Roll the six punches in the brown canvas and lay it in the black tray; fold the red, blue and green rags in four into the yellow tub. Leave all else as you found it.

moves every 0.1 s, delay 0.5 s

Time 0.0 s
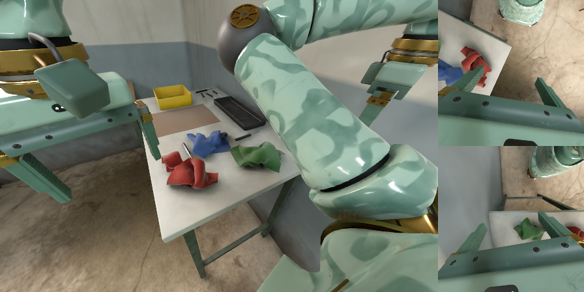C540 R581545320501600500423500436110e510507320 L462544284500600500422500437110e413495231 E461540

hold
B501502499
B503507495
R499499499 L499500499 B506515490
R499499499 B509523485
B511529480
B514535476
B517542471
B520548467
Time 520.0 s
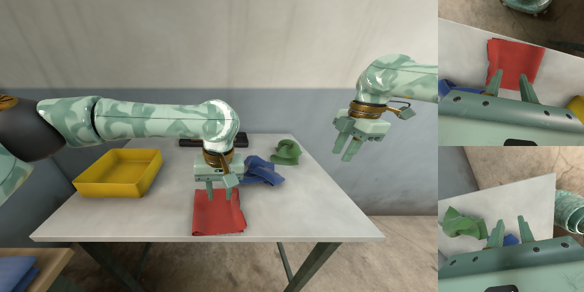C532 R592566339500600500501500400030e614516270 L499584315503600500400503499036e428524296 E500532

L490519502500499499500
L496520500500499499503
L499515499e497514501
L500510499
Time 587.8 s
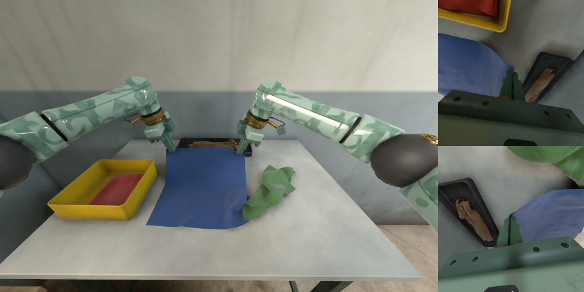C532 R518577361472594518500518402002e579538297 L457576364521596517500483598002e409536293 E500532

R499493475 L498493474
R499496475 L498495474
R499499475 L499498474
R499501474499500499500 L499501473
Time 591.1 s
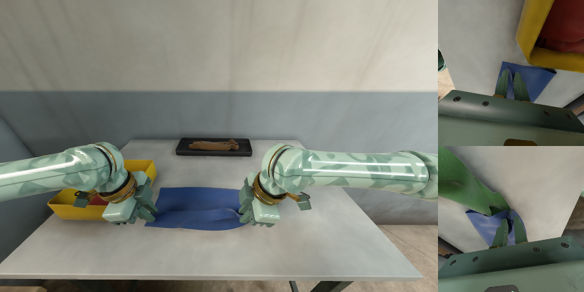C532 R516596309473595516500517401014e602544287 L454596311521596517500483598014e377543269 E500532

R499500495500500501503 L500499495499500500503
R500499491499500501500 L500499491498500500500
R500498488498500500500 L500499488498500501500
R501496487497501499500 L501497487498500501500
R501493488497501499500 L501494488497500501500
R503489490497500498500 L502490491497500502500
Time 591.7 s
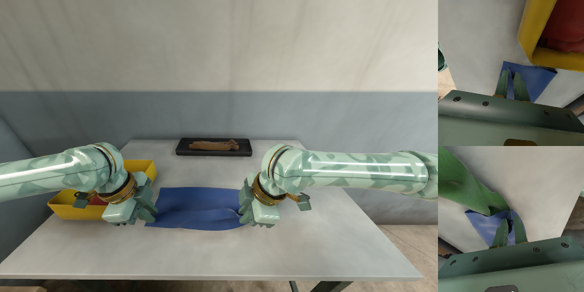C532 R516596309473595516500517401014e602544287 L454596310521596517500483599014e377543269 E500532

R504486493498500497503 L504486493497500502500
R506485497498500498500 L505485495498500502500
R508486499 L505485497499500502500
R509486500499500499500 L506485499499500502500e507484506
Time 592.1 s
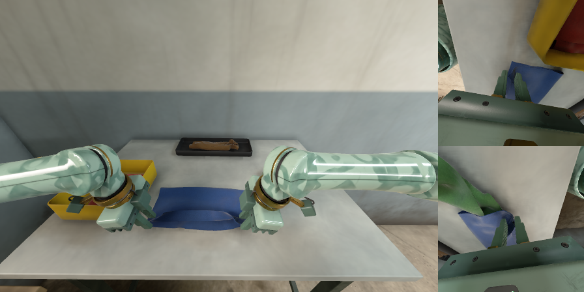C532 R516595304473595514499514401017e603543287 L454595305520597514500486599017e377543269 E500532

R509485501 L506485500e508486506
R509485501499500498500 L505485500499500501500
R509486501499500498504 L506485500499500501500
R508487501 L506486499
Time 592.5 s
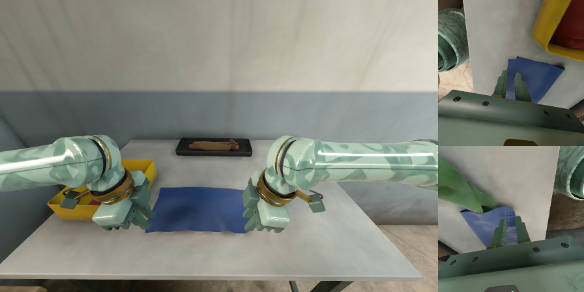C532 R518589302476596510500511401020e603538286 L456590303517598511501489599017e378539270 E500532

R507489500 L505488499500500501500
R505492500500500499500 L503491500
R504495501 L502494500
R502497500
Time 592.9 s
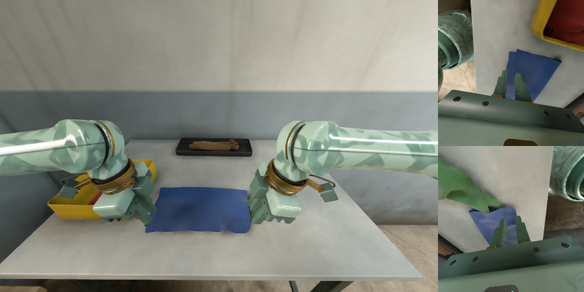C532 R522583302477597509500509400020e605534284 L458584303515598509501491600017e381533273 E500532

hold
hold
hold
R502499501500499500500 L502499500499498500500
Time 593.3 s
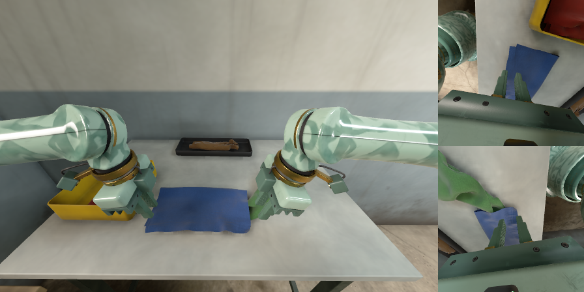C532 R524579303479597509500509400024e607531282 L460579303514599509501491600017e383529274 E500532

R504498502500497499500 L504499500499495500500
R508498504500494498500 L508500501499492501500
R511496506501492498503 L510500501499490501500
R514495507501490498500 L513499502498488500500
R515495508501489497500 L514499502498486500497
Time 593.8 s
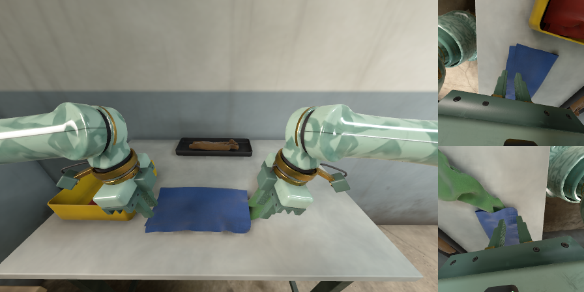C532 R525579303479597509500509400024e607530282 L460579303514599509501491600017e384529274 E500532

R515495509501489496500 L514500502498485500500
R516494509501488497500 L514500503498485500500
R516494509502488497500 L515499503498486500500
R516495509502489497500 L515499502498486500497
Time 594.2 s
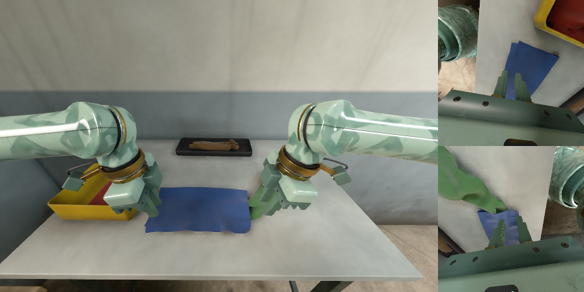C532 R528578305480598508508510401027e609531281 L463579303512599508490493599017e387527277 E500532

R516494509501488496500 L515499502499485500500
R516494509501488496503 L515499502499485500500
R515495509501488497500 L515500502498485500500
R515496510501488497500 L515499502498485500500
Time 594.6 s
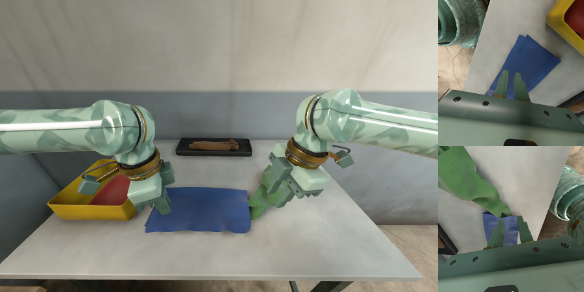C532 R535576309483598506526510404027e611531279 L469579304510599507469496595014e394523281 E500532

R515497511501489497500 L514500503498486500500
R514499511502488498500 L515501503498485500503
R512502512502488498500 L516502503499485500500
R512504512501488498503 L516503503499485500497
